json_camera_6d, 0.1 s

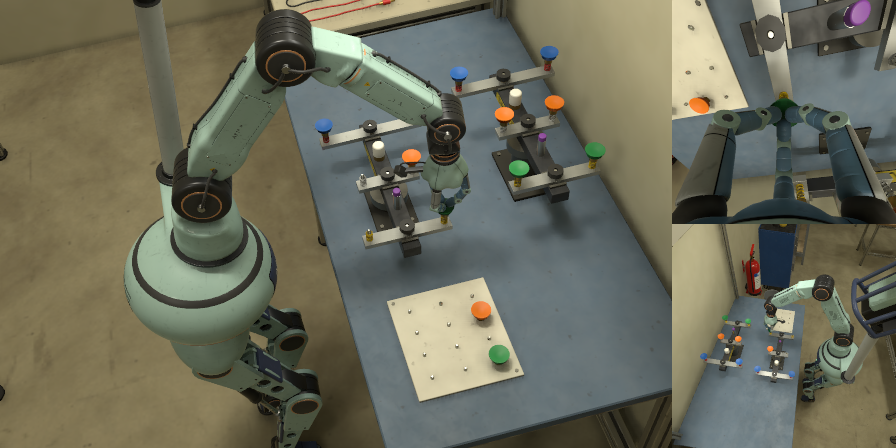R 230 -45 1850, 9 61 79, 45 -73 51, 6, tips 0 -12 142, 9 5 142, -9 5 142. Base. Camera 1597, -9 -62 -78
{"arm": {"position": [0.230, -0.045, 1.850], "rotation": [-0.887, -0.309, 0.344, 0.453, -0.728, 0.514], "gripper": 0.006, "thumb": [0.000, -0.012, 0.142], "index": [0.009, 0.005, 0.142], "middle": [-0.009, 0.005, 0.142]}, "base": [0.000, 0.000, 0.000]}

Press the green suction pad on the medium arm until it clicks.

{"arm": {"position": [0.230, -0.041, 1.856], "rotation": [-0.887, -0.311, 0.342, 0.453, -0.729, 0.513], "gripper": 0.026, "thumb": [0.000, -0.023, 0.148], "index": [0.018, 0.010, 0.146], "middle": [-0.017, 0.010, 0.147]}, "base": [0.000, 0.000, 0.000]}
